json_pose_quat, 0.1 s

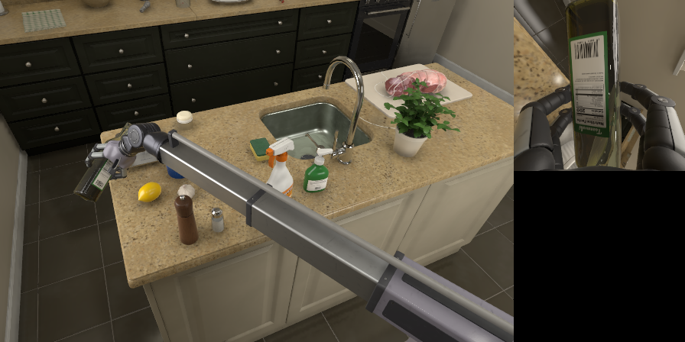R 341 1186 80, -9 73 -67, -26 64 73, 58, tips 18 -38 146, 18 36 146, -18 35 146, -18 -34 146. Camera -275 436 856, 69 25 -68, 36 -93 3
{"arm": {"position": [0.341, 1.186, 0.080], "rotation": [0.014, -0.136, 0.905, 0.404], "gripper": 0.058, "thumb": [0.018, -0.038, 0.146], "index": [0.018, 0.036, 0.146], "middle": [-0.018, 0.035, 0.146], "ring": [-0.018, -0.034, 0.146]}}

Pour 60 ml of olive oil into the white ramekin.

{"arm": {"position": [0.352, 1.181, 0.077], "rotation": [-0.044, -0.112, 0.912, 0.393], "gripper": 0.043, "thumb": [0.018, -0.009, 0.137], "index": [0.018, -0.008, 0.128], "middle": [-0.018, -0.008, 0.128], "ring": [-0.018, 0.008, 0.130]}}
